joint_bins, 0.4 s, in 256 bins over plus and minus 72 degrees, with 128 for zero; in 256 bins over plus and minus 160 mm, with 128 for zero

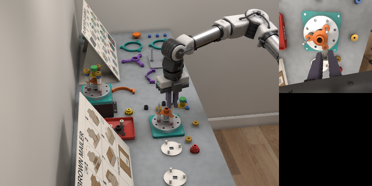R joints 82 106 -88 109 -74 87 102, 659 -203 926, 0 0 -100, -97 -26 0, 13. Torso joints 580. Base. Camera 900 930 1740, -9 -83 -55, -99 12 -3

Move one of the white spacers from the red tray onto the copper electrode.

128 125 124 129 124 125 129 0 128 128 128 128
